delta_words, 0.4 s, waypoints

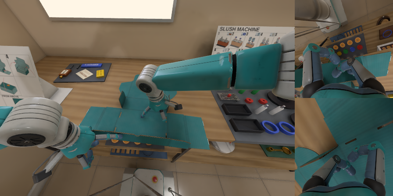R 72 396 255, 31 95 6, -94 31 -14, 62, tips 0 23 85, 20 0 91, 0 98 106, -20 0 91. L -188 379 94, 8 100 4, -94 9 -32, 62, tips 0 -23 85, 19 0 91, 0 -99 106, -19 0 91. Base. Head 4 49. Camera 1222, 0 76 65, 100 0 0

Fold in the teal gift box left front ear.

R right 4 down 7 near 4 tipright 3 close 15t500500501i500500500m500495504r500500500 L left 58 down 6 near 13 tipnear 1 cw 6 tipleft 5 close 3t500500501i500500501m500500500r500500500 B500500500 E501499
